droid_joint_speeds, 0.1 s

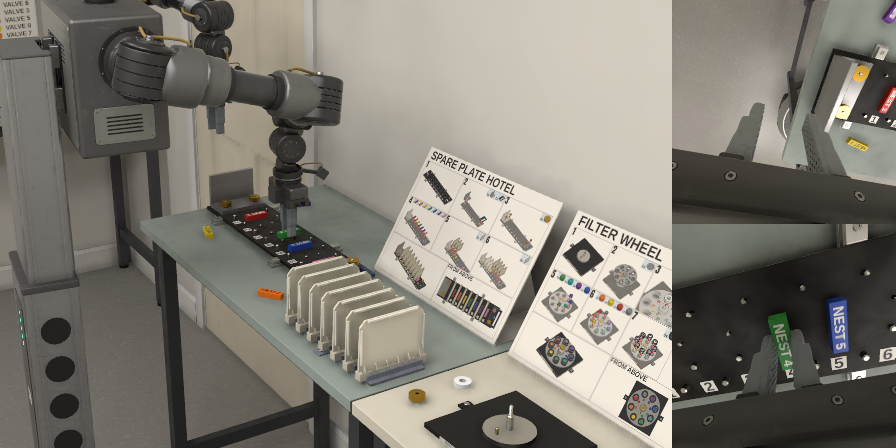R joints 75 -3 -108 83 -71 -12 -12, 447 5 44, 0 0 -100, 14 -99 0, 15. L joints 103 61 -117 126 -74 -3 -20, 395 392 197, 0 0 -100, 13 -99 0, 40. Torso joints 880. Base. Camera -341 -2093 947, 37 85 -37, 92 -40 0

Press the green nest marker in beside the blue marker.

[-0.01, -0.02, 0.00, -0.06, 0.00, 0.03, -0.02, 1.00, 0.00, -0.01, 0.00, -0.01, 0.00, 0.00, 0.01, 0.64, 0.000, 0.000, 0.000, 0.00]
